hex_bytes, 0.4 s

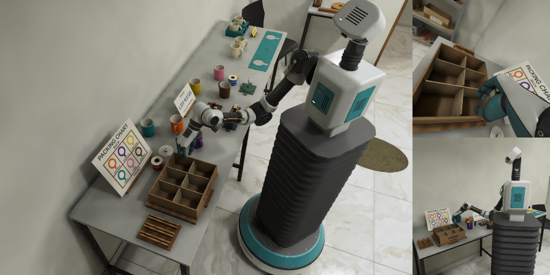R -79 1083 903, -3 100 -7, -70 -7 -71, 16, tips 15 31 124, 24 62 126, 6 62 125, -10 40 66, -22 40 59. Base. Camera 1227, 1 73 68, 100 -1 0

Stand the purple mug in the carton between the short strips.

6364DD7BA86F79ED83D6880080080080080080080080080080080080080D7F380F800800800
